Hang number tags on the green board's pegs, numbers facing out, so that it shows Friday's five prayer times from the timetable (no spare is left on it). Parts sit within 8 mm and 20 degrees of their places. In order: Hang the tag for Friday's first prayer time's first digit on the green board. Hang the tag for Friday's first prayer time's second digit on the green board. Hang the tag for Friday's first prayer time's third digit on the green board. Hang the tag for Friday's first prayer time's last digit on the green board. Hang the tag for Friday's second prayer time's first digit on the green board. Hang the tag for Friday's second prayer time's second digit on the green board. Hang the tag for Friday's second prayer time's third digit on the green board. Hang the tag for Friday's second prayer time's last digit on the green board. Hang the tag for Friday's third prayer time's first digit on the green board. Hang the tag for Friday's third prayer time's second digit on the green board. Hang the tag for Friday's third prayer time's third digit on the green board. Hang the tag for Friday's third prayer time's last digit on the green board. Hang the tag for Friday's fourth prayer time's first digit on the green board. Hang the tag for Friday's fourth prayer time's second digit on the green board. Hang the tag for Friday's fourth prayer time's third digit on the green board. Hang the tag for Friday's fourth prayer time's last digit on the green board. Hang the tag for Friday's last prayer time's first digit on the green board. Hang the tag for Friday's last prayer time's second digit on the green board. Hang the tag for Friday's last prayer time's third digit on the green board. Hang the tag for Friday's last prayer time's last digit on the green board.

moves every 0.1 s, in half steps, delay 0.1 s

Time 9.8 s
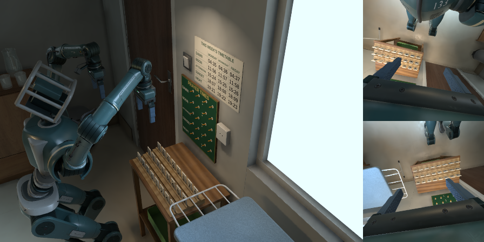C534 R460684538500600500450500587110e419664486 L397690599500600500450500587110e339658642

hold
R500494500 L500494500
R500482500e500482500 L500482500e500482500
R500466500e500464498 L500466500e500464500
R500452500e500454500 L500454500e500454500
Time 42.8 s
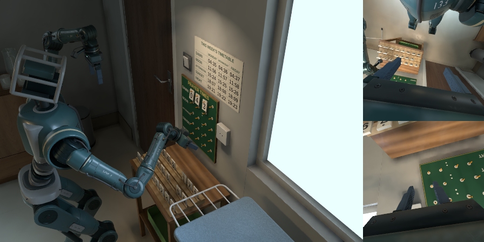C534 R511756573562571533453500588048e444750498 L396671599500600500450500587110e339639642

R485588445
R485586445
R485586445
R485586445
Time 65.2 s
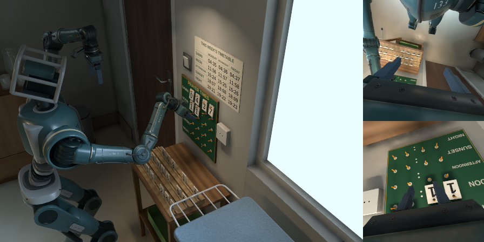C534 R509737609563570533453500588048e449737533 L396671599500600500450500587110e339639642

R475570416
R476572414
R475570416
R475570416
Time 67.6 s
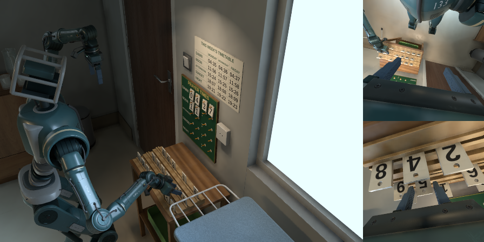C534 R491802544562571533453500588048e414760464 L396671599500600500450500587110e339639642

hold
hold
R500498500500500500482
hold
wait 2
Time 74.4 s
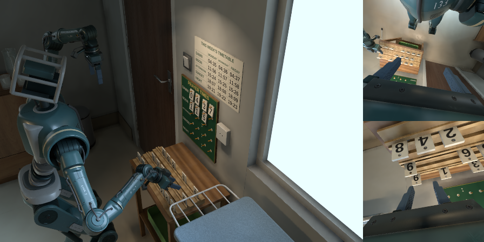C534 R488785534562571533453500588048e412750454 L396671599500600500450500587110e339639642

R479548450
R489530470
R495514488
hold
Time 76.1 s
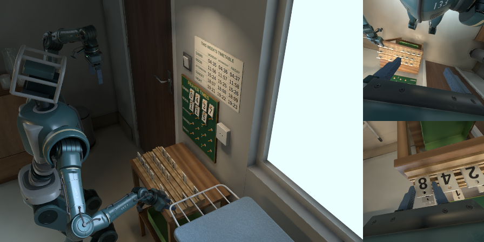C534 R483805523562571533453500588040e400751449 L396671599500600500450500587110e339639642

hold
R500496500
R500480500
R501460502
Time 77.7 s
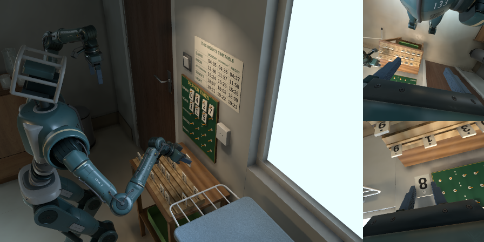C534 R504759556562571533453500588039e435752477 L396671599500600500450499587110e339639642

R546432571
R545434569
R545436569
R547436569
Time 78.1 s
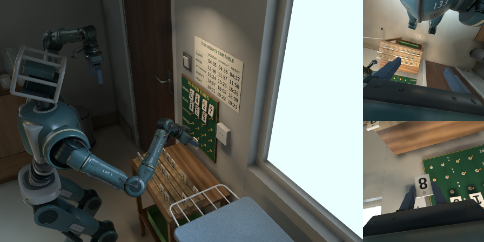C534 R514744572562571533453500588039e446746497 L396671599500600500450499587110e339639642

R549438570
R547444567
R540456553
R531474534
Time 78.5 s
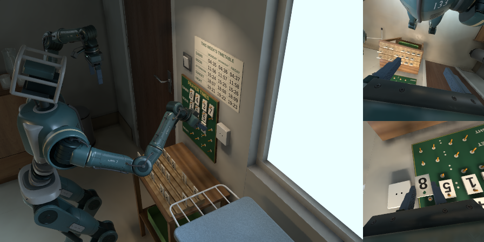C534 R524732586562571533453500588039e453735515 L396671599500600500450499587110e339639642

R518488517
hold
hold
hold
hold
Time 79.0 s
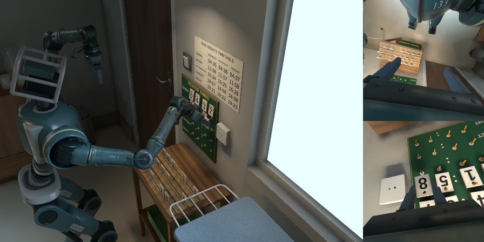C534 R527730590562571533453500588039e454730521 L396671599500600500450499587110e339639642

hold
R506500501
R511500505
R517500508
R518500511
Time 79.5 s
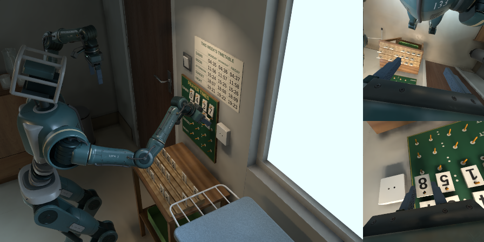C534 R529730590562571533453500588039e454729522 L396671599500600500450499587110e339639642

R520502511
R520504511
R513502505
hold
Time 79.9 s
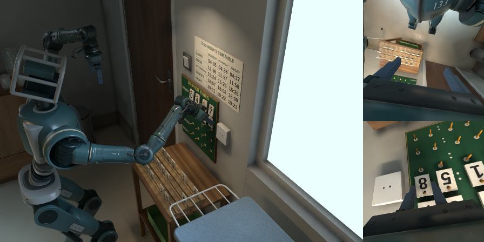C534 R533730593562571533453500588039e454727525 L396671599500600500450500587110e339639642

hold
R500500500500500500510
R500500500500500500509
hold
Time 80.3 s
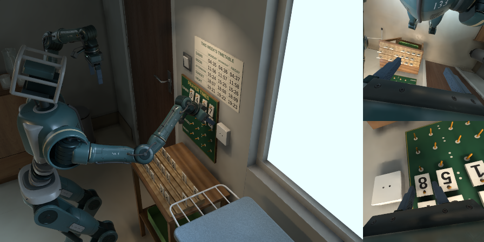C534 R533730592562571533453500588048e454726526 L396671599500600500450500587110e339639642

hold
R496500499
R482500491
R463504483
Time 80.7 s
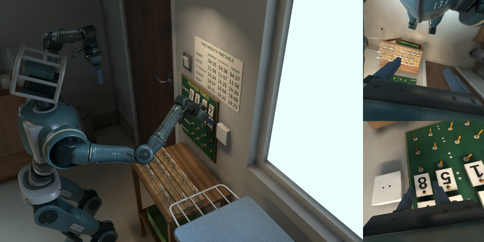C534 R532730592562571533453500588048e454727526 L396671599500600500450500587110e339639642

R440524483
R424546490
R419560494
R418564496e477556459
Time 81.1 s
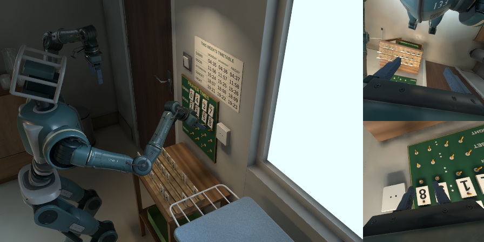C534 R519736589563571533453500588048e452736518 L396671599500600500450500587110e339639642

R418566498
R418566498
R418566500
R419566501
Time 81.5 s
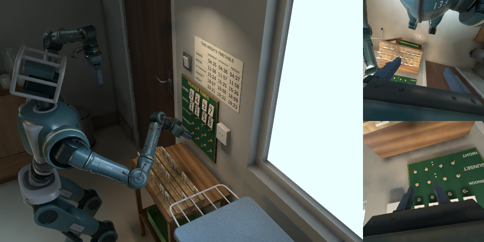C534 R501750589563571533453500588048e447748510 L396671599500600500450500587110e339639642

R420566499
R420566499
R419564501
R419566501
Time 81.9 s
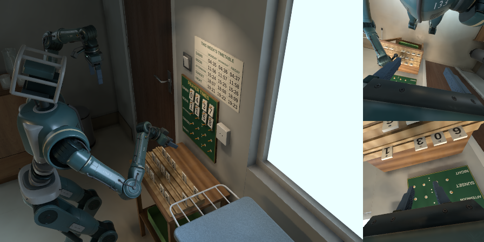C534 R484764588563571533453500588048e439758505 L396671599500600500450500587110e339639642

R421566501
R421566501e463532483
R422566499
R424566500
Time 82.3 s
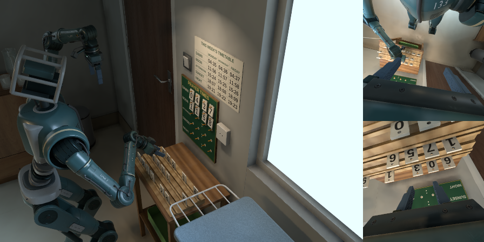C534 R467778589563571533453500588048e430766501 L396671599500600500450500587110e339639642

R424566500
R428564501
R444552501
R463538501
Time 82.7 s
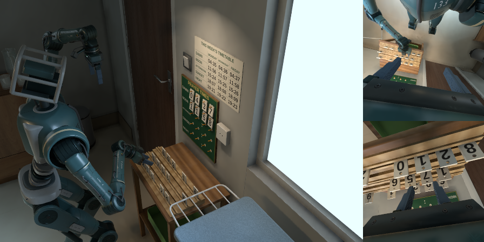C534 R450793589563571533453500588048e419774498 L396671599500600500450500587110e339639642

R482520500
hold
R500502500
hold
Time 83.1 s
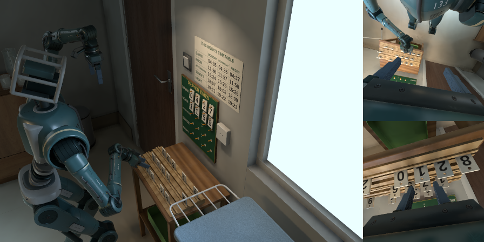C534 R447795589562571533453500588048e417775498 L396671599500600500450500587110e339639642

R500504500
R500520500
R502540500e496500491
R502544500
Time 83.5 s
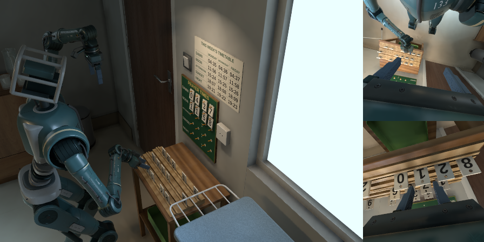C534 R447799589562571533453500588048e416775497 L396671599500600500450500587110e339639642

R500534500
R498518500
R500506500
hold
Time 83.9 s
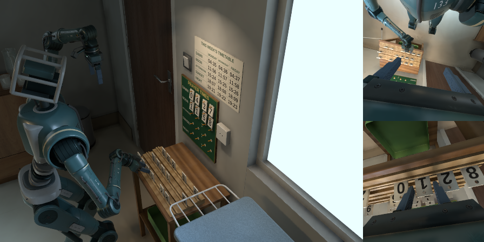C534 R447805589562571533453500588048e415775496 L396671599500600500450499587110e339639642

hold
R500500500500500500482
hold
hold
hold
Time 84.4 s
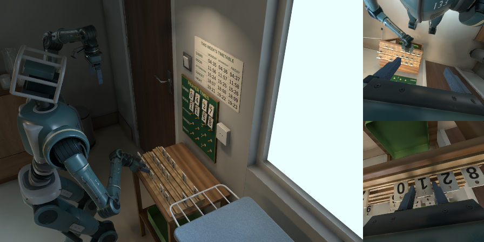C534 R448805589562571533453500588040e415775496 L396671599500600500450500587110e339639642

R500496500
R500480500
R503460503
R522438518
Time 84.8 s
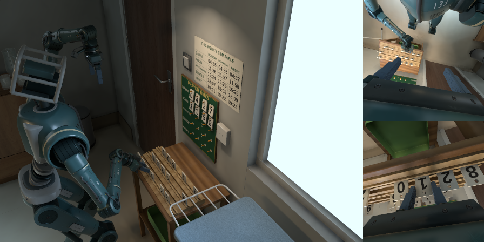C534 R448803589562571533453500588039e416775496 L396671599500600500450500587110e339639642

R543422533e541484549
R557418545
R564422549
R566426551
